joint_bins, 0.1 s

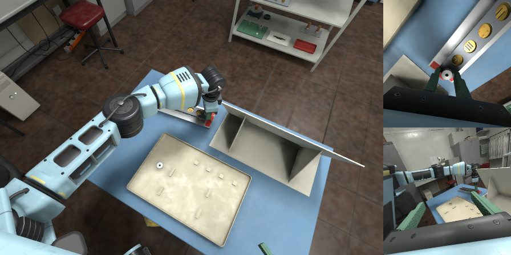R joints 67 42 -34 125 111 -46 142, 422 -40 289, 2 100 -7, 100 -2 -4, 110. L joints 111 33 -86 37 -94 82 158, 672 412 58, 0 0 -100, 45 89 0, 33. Torso joints 347. Base. Camera 364 67 783, 26 39 -88, 84 -54 1

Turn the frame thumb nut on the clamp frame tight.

128 128 128 128 128 128 128 255 128 128 128 128 128 128 127 0 128 128 128 128
